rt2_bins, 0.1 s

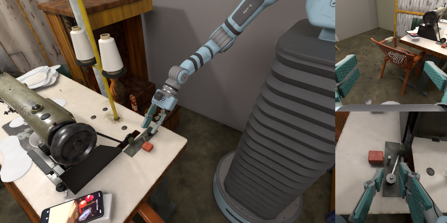R 444 -424 50, 72 -3 -70, 11 -98 16, 31. L 525 240 234, 66 -69 -29, -72 -70 2, 120. Camera 747 -37 563, -54 -51 -67, -67 74 -3

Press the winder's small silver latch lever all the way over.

0 129 128 134 129 129 126 209 128 128 128 128 128 128 0
